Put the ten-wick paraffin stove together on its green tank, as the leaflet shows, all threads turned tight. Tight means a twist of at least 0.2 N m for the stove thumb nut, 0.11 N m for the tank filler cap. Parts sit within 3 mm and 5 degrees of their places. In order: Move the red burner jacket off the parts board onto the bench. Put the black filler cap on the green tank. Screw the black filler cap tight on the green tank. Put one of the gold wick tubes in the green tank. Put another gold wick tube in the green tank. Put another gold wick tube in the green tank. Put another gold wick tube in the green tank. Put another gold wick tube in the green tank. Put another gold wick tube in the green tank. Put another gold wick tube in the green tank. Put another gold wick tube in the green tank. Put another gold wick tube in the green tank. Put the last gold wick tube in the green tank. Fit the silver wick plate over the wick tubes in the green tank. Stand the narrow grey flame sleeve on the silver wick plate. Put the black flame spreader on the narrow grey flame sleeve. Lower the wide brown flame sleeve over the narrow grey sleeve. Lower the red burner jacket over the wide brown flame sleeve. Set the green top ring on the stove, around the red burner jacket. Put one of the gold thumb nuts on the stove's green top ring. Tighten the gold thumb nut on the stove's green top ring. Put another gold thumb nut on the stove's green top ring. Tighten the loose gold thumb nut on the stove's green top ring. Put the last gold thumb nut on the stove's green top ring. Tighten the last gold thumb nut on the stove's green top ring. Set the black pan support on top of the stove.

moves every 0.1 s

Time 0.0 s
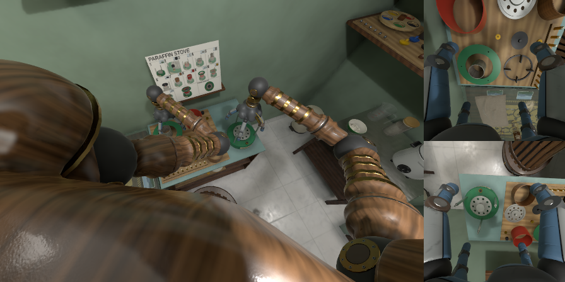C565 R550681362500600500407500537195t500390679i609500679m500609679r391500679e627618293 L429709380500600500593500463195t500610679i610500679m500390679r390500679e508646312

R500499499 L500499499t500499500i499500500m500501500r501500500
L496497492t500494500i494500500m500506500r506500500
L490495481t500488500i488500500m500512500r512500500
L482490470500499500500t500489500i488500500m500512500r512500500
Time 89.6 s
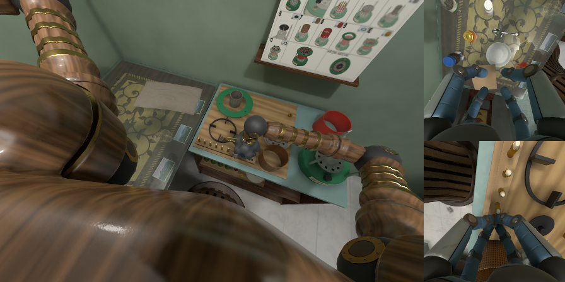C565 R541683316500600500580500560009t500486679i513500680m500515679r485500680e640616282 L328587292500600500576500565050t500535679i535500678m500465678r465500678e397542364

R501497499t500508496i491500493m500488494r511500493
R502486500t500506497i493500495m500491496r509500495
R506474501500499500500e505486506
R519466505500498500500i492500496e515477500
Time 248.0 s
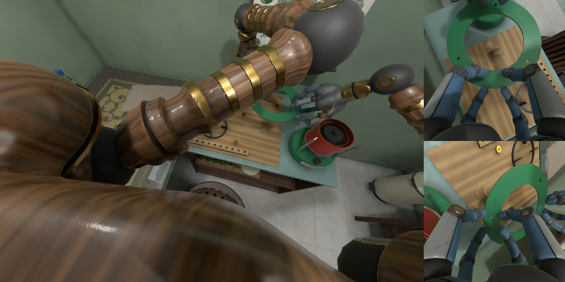C565 R601635354463587531499466594047t500463679i529500677m500529677r464496679e668589237 L558634390537587468500466406050t500535679i535500678m500465679r465500679e547538315

R481498520502497501500m500502501 L485500509499497499500 B494499484
R484498516501498501500t500507498i497500499m500497499r508504497 L489499507499498499500 B495499487
R487498511501499501500t500509496i494500497m500493497r511504496 L493499503499498499500m503505498 B496500491
R491498507502499501500 L497499500r509505497 B498500495
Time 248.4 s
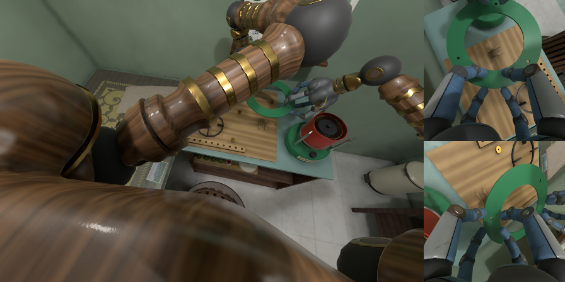C565 R596635360462587530496466594046t500463679i528500676m500528676r463496679e666588246 L552634395538587470504466406050t500535679i535500678m500465679r465500678e544538319

Rt500508497i497500499m500497499r510504497
R494499502t500508497i498500499m500498499r511503496
Ri498500500
hold
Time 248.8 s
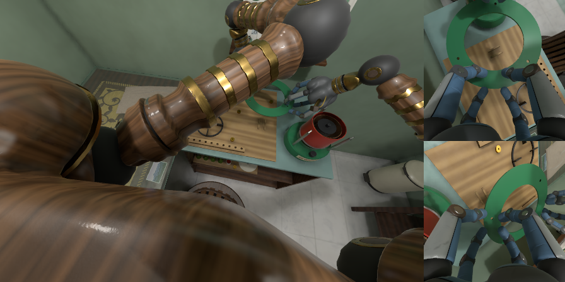C565 R596635360462587530495465594041t500464678i524500675m500524675r464497678e666589246 L551634395538587470505466406051t500535679i535500678m500465679r465500679e544538319

hold
R503497496 L512498491
R512496491t500507498i501500501m500501501r510503497 L521497485r509506497
R523496484i502500501r509503497 L532496478r509506498
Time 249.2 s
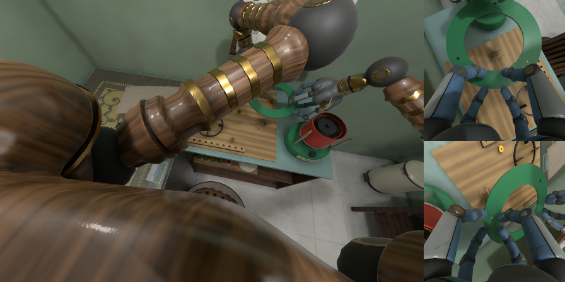C565 R599634358462587530495465594041t500464678i524500675m500524675r464497678e667589242 L555634393538587470505466406051t500535679i535500678m500465679r465500679e546538316

R530496480t500506498m500502501e504503471 L539496474e509497479
R534496478i503500501m500502501r507503497e504502469 L543497472e510497478
R535497478t500505498i504500501m500504501r505503498e502503469 L543498472499500498500e509498477
R534498478t500504499e501504471 L543498472e509499477
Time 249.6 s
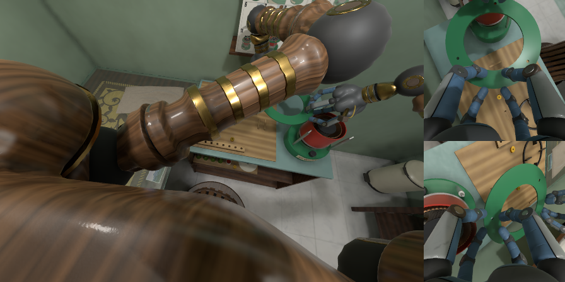C565 R618633347462587531496465594044t500464679i527500676m500527676r464497678e668589228 L573633382538587470505466406051t500535679i535500678m500465679r465500679e550536306

R534498478500499501500i503500501m500503501r504503499e500503472 L543498471499499498500e508499477
R535497478t500506498i499500500m500499500r507504498e499502473 L543497471r509506496e507499477
R535496477t500507497i498500499m500498499r508504497e499502474 L543496471e507501479
R535497477501500501500e498502475 L544497471e506503480
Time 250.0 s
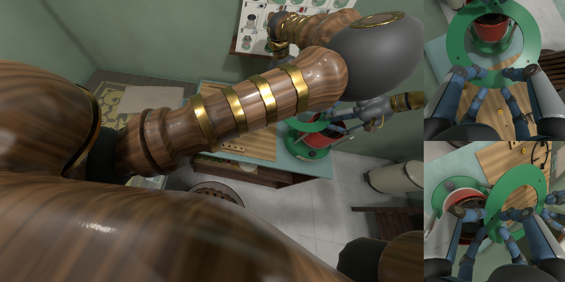C565 R635632337461587530495465594044t500463679i527500676m500527676r464496678e668589215 L590632371539587470506466406051t500535679i535500678m500465679r465500679e553535295

R535498477t500506498m500499500e497502477 L544498471e506505482
R535499478t500507498i499500500m500499500r509503497e497502480 L544499471m502506499e505505483
R534500479i498500499m500497499r510503496e497502483 L543500472e504505485
R533500480m500498499e497502485 L542500473e504506487
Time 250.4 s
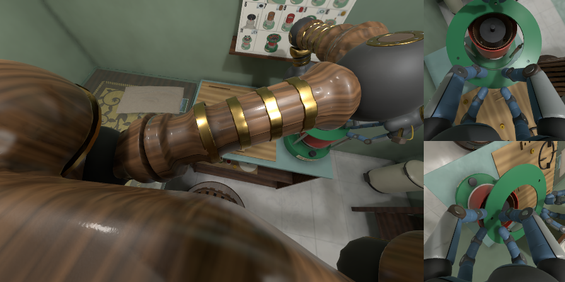C565 R652633327461587530495465594042t500464679i526500675m500526675r464497678e667589204 L607633361538587470506466406050t500535679i535500678m500465679r465500679e555536287

R529500481i499500500m500499500r509503497e497501488 L538500475e503506490
R520502487t500505498i502500501m500502501r507503498 L529502480
R510504493 L519504486
R502503498t500504499i503500501m500503501r506503498 L510503491
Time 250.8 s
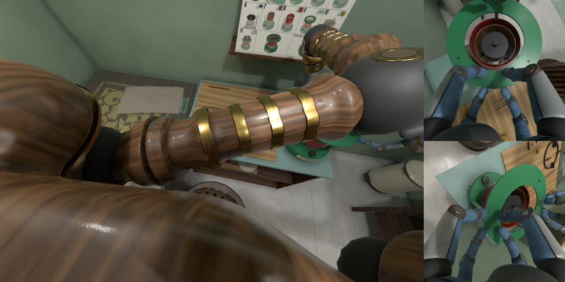C565 R661634321461587530495465594043t500464679i527500676m500527676r464496678e666589200 L617634356539587470506466406051t500535679i535500678m500465679r465500679e556538283

Lr509507496
hold
Lm503506497
Rr506504498 L504498495
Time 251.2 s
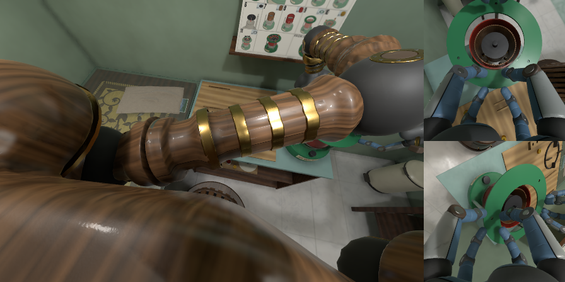C565 R662635321461587530495465594045t500463679i528500676m500528676r464496678e666589199 L617635355539587471506466406050t500535679i535500678m500466679r465501679e556538283

Lm503505498
Lr510506497
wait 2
R494501500 L503501494m503504498
R495504499 L504504493
